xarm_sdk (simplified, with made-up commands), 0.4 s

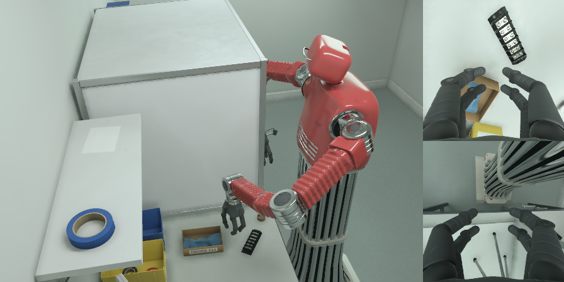R 222 -215 136, -18 23 -96, -5 97 24, 55, tips 19 -35 147, 18 36 147, -18 36 147, -18 -36 147. L 450 141 81, 3 5 -100, -36 93 3, 29, tips 19 23 147, 18 -22 146, -18 -22 147, -18 22 147. Camera 648 1299 1365, -9 -81 -58, -99 15 -5
right.set_servo_cartesian([221.6, -215.4, 136.1, 165.8, -9.4, -174.6])
right.set_gripper_position(374)
right.move_thumb(18.6, -35.4, 146.7)
right.move_index(18.4, 36.0, 146.7)
right.move_middle(-18.4, 35.8, 146.9)
right.move_ring(-18.4, -35.8, 146.6)
left.set_servo_cartesian([450.3, 140.5, 81.3, 178.0, 2.8, -158.8])
left.set_gripper_position(194)
left.move_thumb(18.7, 22.7, 147.1)
left.move_index(18.4, -22.1, 146.5)
left.move_middle(-18.4, -21.5, 146.7)
left.move_ring(-18.4, 21.8, 146.7)

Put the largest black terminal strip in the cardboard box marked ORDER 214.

right.set_servo_cartesian([221.6, -215.4, 136.0, 165.8, -9.4, -174.6])
right.set_gripper_position(372)
right.move_thumb(18.6, -35.3, 146.7)
right.move_index(18.4, 35.7, 146.7)
right.move_middle(-18.4, 35.5, 146.8)
right.move_ring(-18.4, -36.3, 146.5)
left.set_servo_cartesian([417.7, 143.1, 78.7, 173.8, 16.1, -145.9])
left.set_gripper_position(347)
left.move_thumb(18.7, 34.3, 147.1)
left.move_index(18.4, -33.7, 146.5)
left.move_middle(-18.4, -34.2, 146.7)
left.move_ring(-18.4, 33.4, 146.7)
